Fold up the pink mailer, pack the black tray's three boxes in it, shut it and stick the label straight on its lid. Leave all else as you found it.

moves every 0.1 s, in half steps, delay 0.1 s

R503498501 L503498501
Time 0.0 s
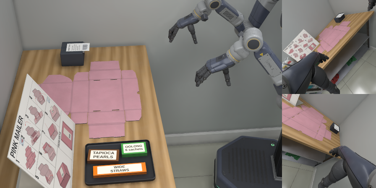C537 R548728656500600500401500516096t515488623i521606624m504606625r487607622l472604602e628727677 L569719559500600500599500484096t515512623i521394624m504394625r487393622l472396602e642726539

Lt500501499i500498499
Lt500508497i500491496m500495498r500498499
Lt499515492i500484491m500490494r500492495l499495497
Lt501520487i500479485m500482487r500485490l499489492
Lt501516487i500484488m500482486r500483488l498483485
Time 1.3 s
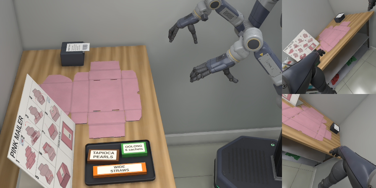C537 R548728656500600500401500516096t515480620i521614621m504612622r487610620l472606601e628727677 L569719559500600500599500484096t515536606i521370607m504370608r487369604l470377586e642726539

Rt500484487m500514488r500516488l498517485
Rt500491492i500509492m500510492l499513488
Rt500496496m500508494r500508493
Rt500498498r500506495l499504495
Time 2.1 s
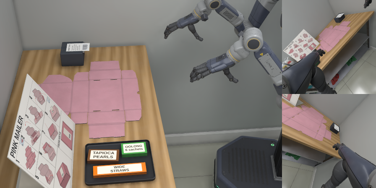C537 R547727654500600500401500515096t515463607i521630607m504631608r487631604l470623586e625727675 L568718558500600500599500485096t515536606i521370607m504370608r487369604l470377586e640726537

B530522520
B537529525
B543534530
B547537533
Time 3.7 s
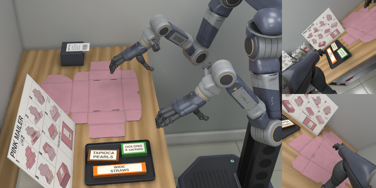C537 R489727588500600500400500491096t515463607i521630607m504631608r487631604l469624585e560727628 L533718500500600500600500509096t515536606i521370607m504370608r487369604l470377586e608726498

R497502497
hold
hold
hold
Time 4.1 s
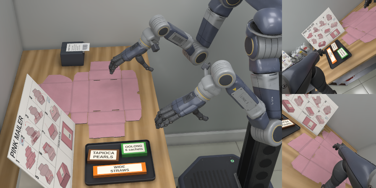C537 R488728587500600500400500491096t515463607i521630607m504631608r487631604l469624585e560727628 L532719499500600500600500509096t515536606i521370607m504370608r487369604l470377586e608726497

R482510528504506498500t500505504i500492506m500493505r500494505l502494506 L467514523499500498500t500495505i500506505m500506505r500506505l502506506
R462522552507512497500t500512509i500486511m500487510r500488510l502489511 L432530543498500496500t500488510i500512510m500512510r500512510l502511511
R453528562508514494500i500486510m500488509r500488510l502488511 L418536552498500496500i500511509m500512509r500512510l502512511
R453526562508514494500t500509507i500486509m500488509r500488509l500488509 L419534553498500496500t500491506i500511508m500512508r500512509l500511509
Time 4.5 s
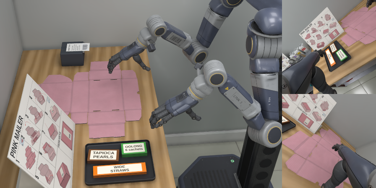C537 R481732596503600505400504498096t515473614i521618617m504619617r487620613l472611597e558726629 L520724506503600500600497509096t515527614i521380615m504380617r487379613l472388597e600724493

R457524561507512497500t500506504i500487508m500488508r500488508l500488508 L420534553497500497500t500494504i500512508m500512508r500513508l500510507
R459524560507512497500t500504503i500488506m500488506r500487506l500489506 L422534552497500499500i500512507m500511506r500513506l500512507e430482481
R457524561509514496500t500504502i500488503m500487503r500487503l500491504 L422534552499500498500t500496502i500514505m500512504r500513503e428478486
R457524561509514496500t500505503i500490502m500488501r500488501l500497501 L420532551499500498500t500495503i500513503m500512502r500511501l501508504e423478495
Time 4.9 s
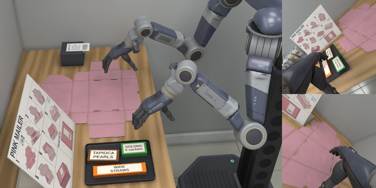C537 R471738610508599510401507509096t515480619i521602625m504604625r487604621l472596606e554724631 L502732518507600498599493509096t515520619i521396624m504395625r487396621l472402606e583720489

R457526561509512496500t500509504i500494500m500488500r500488500l500498501 L419534549497500499500t500492504m500512500r500512500l500503501e423478503
R454526560508512499500t500513504i500496500m500495500r500495500 L420534551497500499500t500489504i500506500m500505500r500505500l500503501e423476510
R454524560508514499500t500513503i500496500m500496500r500496500 L420532551499500498500t500487503i500504500m500505500r500504500e424474516
R456524559509514496500t500509501i500497500 L422532550499500498500t500490502i500504500r500502500e425472524
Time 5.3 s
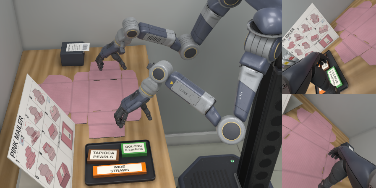C537 R462743622512598515402509518088t515491624i521594625m504594625r487594621l472594607e549721633 L486739527509600496599491509090t515510623i521406625m504405625r487405621l473409608e566714491

R456524559509514496500t500507500i500498500m500498500 L422534550499500498500t500493501e427470532
R454526560507512497500t500506500 L420534551499500498500t500495500e427468539
R454526560507512497500t500506501i500497500m500498500 L420534551t500496500e429466547
R454526560509514496500t500502500i500499500m500499500 L420534551499500498500t500499500i500501500m500501500
